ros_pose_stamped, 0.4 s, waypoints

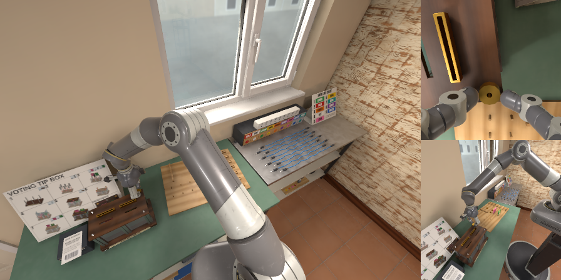R 503 445 187, -1 1 -100, 99 14 -1, 25, tips 0 -26 175, 30 107 171, 0 21 176, -30 107 171. Base. Camera 21 144 962, 71 -11 -70, -15 -99 0
pose: {position: {x: 0.5032, y: 0.4455, z: 0.1867}, orientation: {x: -0.657, y: -0.754, z: 0.000, w: 0.006}}
gripper: {position: 0.0246}
thumb: {thumb_x: 0.0000, thumb_y: -0.0265, thumb_z: 0.1746}
index: {index_x: 0.0303, index_y: 0.1066, index_z: 0.1712}
middle: {middle_x: 0.0000, middle_y: 0.0214, middle_z: 0.1759}
ring: {ring_x: -0.0303, ring_y: 0.1066, ring_z: 0.1712}
base: {forward: 0.0000, left: 0.0000, turn_left: 0.000}

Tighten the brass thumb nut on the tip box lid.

pose: {position: {x: 0.5016, y: 0.4456, z: 0.1975}, orientation: {x: -0.657, y: -0.754, z: 0.001, w: 0.000}}
gripper: {position: 0.0298}
thumb: {thumb_x: 0.0000, thumb_y: -0.0287, thumb_z: 0.1751}
index: {index_x: 0.0303, index_y: 0.1166, index_z: 0.1642}
middle: {middle_x: 0.0000, middle_y: 0.0256, middle_z: 0.1770}
ring: {ring_x: -0.0303, ring_y: 0.1166, ring_z: 0.1642}
